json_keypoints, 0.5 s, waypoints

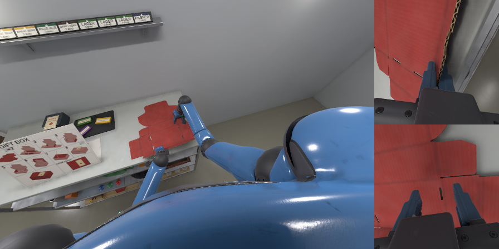R 611 -111 76, 11 20 -97, 10 -98 -19, 54. L 432 56 35, 56 2 -83, -82 -8 -56, 7. Base. Head -17 58. Camera 96 -21 846, 51 -16 -85, -29 -96 0
{"right": {"points": [597.3, -135.7, 193.1, 607.4, -75.1, 83.6, 614.5, -147.3, 69.3]}, "left": {"points": [364.9, 53.8, 134.7, 420.9, 55.2, 27.7, 443.3, 57.4, 42.9]}, "base": [0.0, 0.0, 0.000], "head": [-0.298, 1.009]}

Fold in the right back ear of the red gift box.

{"right": {"points": [632.8, -262.6, 193.2, 633.4, -203.6, 88.2, 633.5, -223.2, 79.4]}, "left": {"points": [349.2, 68.5, 129.0, 419.3, 61.9, 31.4, 434.6, 63.7, 44.3]}, "base": [0.1, 0.1, 0.000]}
